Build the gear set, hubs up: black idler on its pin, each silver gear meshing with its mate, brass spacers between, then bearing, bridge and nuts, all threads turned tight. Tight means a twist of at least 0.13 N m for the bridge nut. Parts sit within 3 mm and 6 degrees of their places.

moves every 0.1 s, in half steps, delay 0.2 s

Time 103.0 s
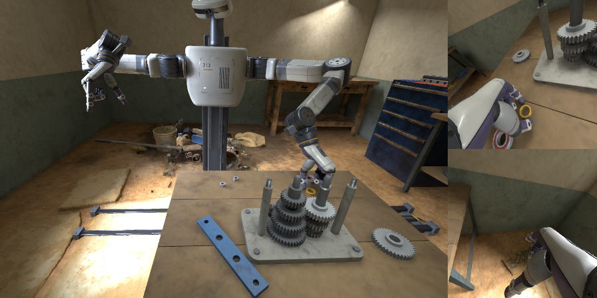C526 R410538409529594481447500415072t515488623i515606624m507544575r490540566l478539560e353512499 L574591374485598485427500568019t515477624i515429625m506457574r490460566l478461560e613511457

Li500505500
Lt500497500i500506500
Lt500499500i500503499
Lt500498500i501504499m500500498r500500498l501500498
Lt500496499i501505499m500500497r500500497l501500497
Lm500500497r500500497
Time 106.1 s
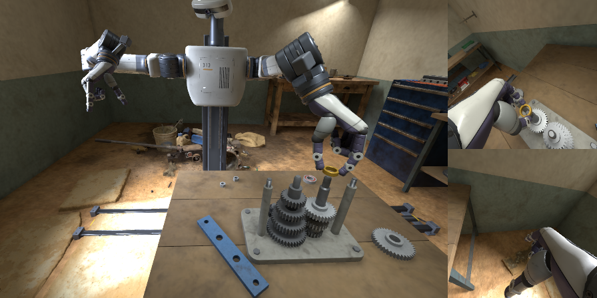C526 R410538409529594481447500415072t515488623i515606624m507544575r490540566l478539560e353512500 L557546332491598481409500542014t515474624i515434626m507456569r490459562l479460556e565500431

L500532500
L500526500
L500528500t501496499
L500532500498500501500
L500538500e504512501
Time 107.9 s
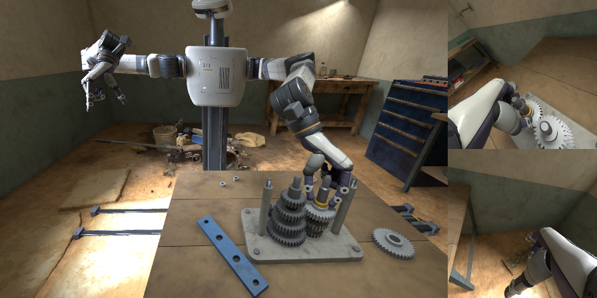C526 R410538409529594481447500415072t515488623i515606624m507544575r490540566l478539560e353512499 L556565332490597478409500542015t516475624i515433626m507456569r490459562l479460556e568508431

Li500498500m500500502r500500502l500500502
Ll500501502
L500494500m500500503r500500502l501501502
L500482500t500501500m500500503r500500502
L500464500
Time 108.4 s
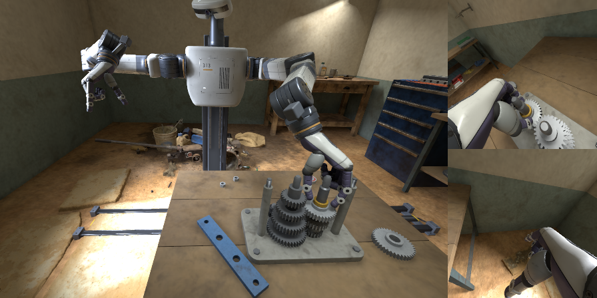C526 R410538409529594481447500415072t515488623i515606624m507544575r490540566l478539560e353512499 L556565332490597478409500542020t516477624i515428625m507457572r490459564l478461558e568508431

L500448500
L500436500
L500426500r500501501
L500434500498506501500
L500448500497518503500e529466514
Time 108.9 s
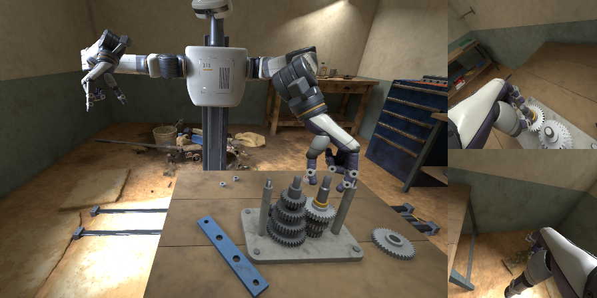C526 R410538409529594481447500415072t515488623i515606624m507544575r490540566l478539560e353512499 L557553332490597478409500542021t516478624i515428625m507457574r490459566l479461559e568503432

L504462499495528504500
L505464496492534507500
L504468493492536507500
L504472491492536507500
L503486489493528504500
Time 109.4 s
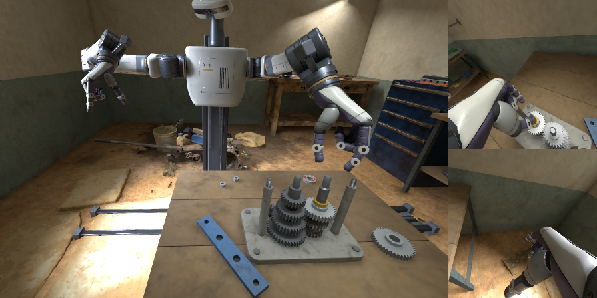C526 R410538409529594481447500415072t515488623i515606624m507544575r490540566l478539560e353512499 L557541332482596476420500560021t516478624i515428625m507457574r490460566l479461559e576496435

L502506491495518504500
L500514494
hold
L500502500500500500500
hold
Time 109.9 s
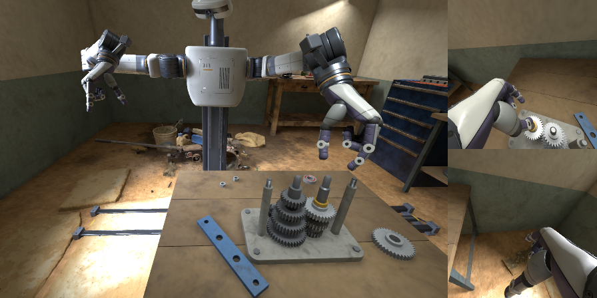C526 R410538409529594481447500415072t515488623i515606624m507544575r490540566l478539560e353512499 L557540329475594476431500573021t516478624i515428625m507457574r490460566l479461559e583498437

hold
B500501500
B500508500
B500521500
B500537500
B500549500
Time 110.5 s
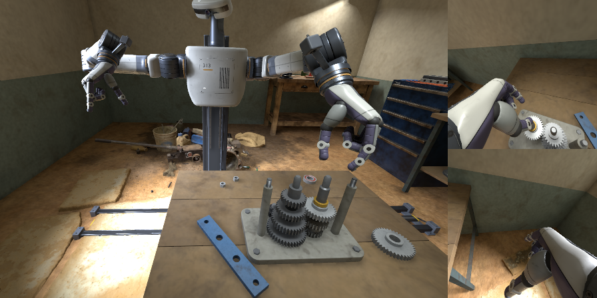C526 R410538409530594481447500415072t515488623i515606624m507544575r490540566l478539560e354512499 L557540330475594476432501573021t516478624i515428625m507457574r490460566l479461559e584498437

B500557500
B500560500
B500558500
B500552500
B500541501
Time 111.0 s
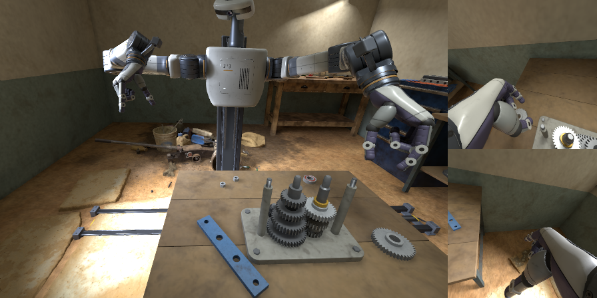C526 R437538411529594481447500415072t515488623i515606624m507544575r490540566l478539560e380512501 L584540331475594476431500573021t516478624i515428625m507457574r490460566l479461559e609498439

B500528500
B500512500
hold
hold
hold
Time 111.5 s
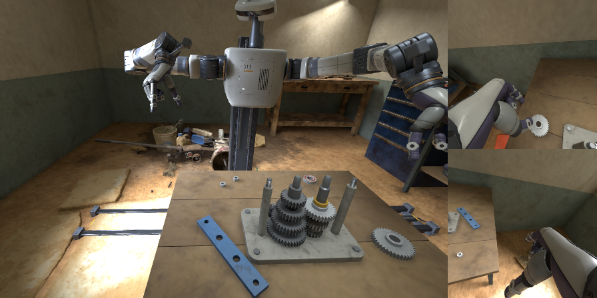C526 R457538412529594481447499415072t515488623i515606624m507544575r490540566l478539560e399512502 L604540332475594476431500573021t516478624i515428625m507457574r490460566l479461559e629498440

hold
hold
hold
hold
L499518498t500505500i500495500
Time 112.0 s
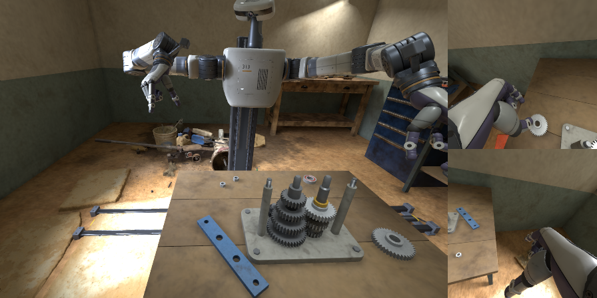C526 R455538411529594481447500415072t515488623i515606624m507544575r490540566l478539560e398512502 L603540332475594476431500573021t516478624i515428625m507457574r490460566l479461559e628498440

L501542496t500517500i500483500
L502570491t500526500i500475500
L499588490
L499600490
L499604490e484550488
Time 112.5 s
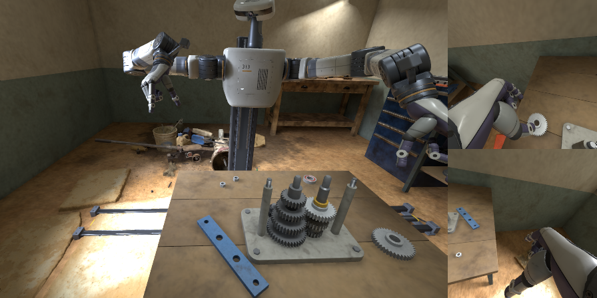C526 R455538412529594481447500415072t515488623i515606624m507544575r490540566l478539560e398512502 L603547331475594476431500573045t515494625i515411626m507457574r490460566l479461559e628501439

L499600490e480548489
L499592490e476544490
L500572494500500500500
L499550496
L502524499
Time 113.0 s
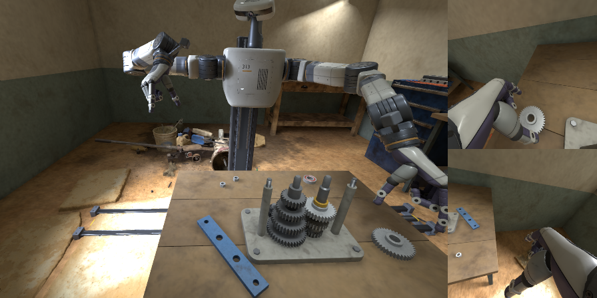C526 R455538411529594481447500415072t515488623i515606624m507544575r490540566l478539560e398512502 L602572329475594476432500573061t515505624i515402625m507457574r490460566l479461559e624514436

L500510500
hold
hold
hold
L500516500500506500500
L500532500500512500500
